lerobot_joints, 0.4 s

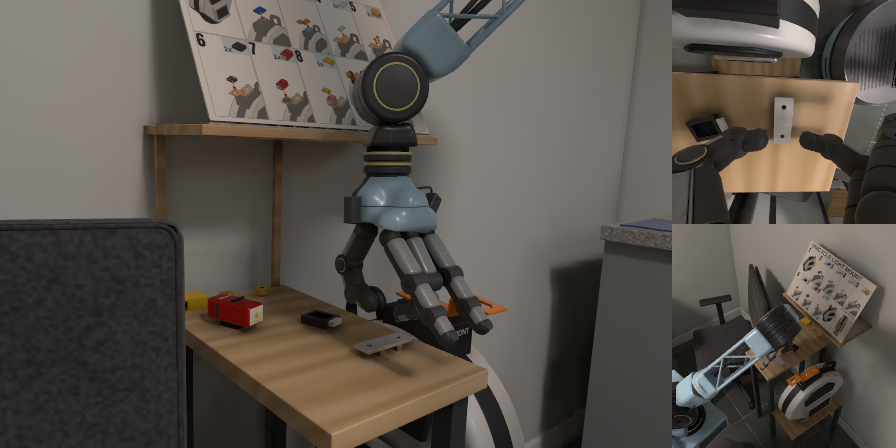R joints 37 48 50 115 -52 46 -122, 637 14 850, -5 1 -100, -97 23 5, 36, tips 0 -31 158, 30 123 158, 0 29 160, -30 123 158. Torso joints 488. Base. Camera 308 559 1059, 60 -79 -15, -79 -61 3
{"j1.pos": 37.4, "j2.pos": 48.3, "j3.pos": 50.1, "j4.pos": 115.1, "j5.pos": -51.8, "j6.pos": 45.6, "j7.pos": -122.1, "grip.pos": 24, "thumb_x.pos": 0.0, "thumb_y.pos": -30.8, "thumb_z.pos": 157.6, "index_x.pos": 30.3, "index_y.pos": 123.3, "index_z.pos": 158.3, "middle_x.pos": 0.0, "middle_y.pos": 28.8, "middle_z.pos": 160.3, "ring_x.pos": -30.3, "ring_y.pos": 123.1, "ring_z.pos": 158.5, "t1.pos": 487.9, "forward.pos": 0.0, "left.pos": 0.0, "turn_left.pos": 0.0}

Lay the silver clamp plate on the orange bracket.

{"j1.pos": 36.4, "j2.pos": 49.5, "j3.pos": 48.3, "j4.pos": 115.1, "j5.pos": -53.2, "j6.pos": 44.0, "j7.pos": -120.7, "grip.pos": 24, "thumb_x.pos": 0.0, "thumb_y.pos": -31.1, "thumb_z.pos": 157.7, "index_x.pos": 30.3, "index_y.pos": 125.9, "index_z.pos": 155.8, "middle_x.pos": 0.0, "middle_y.pos": 28.8, "middle_z.pos": 159.6, "ring_x.pos": -30.3, "ring_y.pos": 125.7, "ring_z.pos": 155.9, "t1.pos": 487.9, "forward.pos": 0.1, "left.pos": 0.0, "turn_left.pos": 0.0}
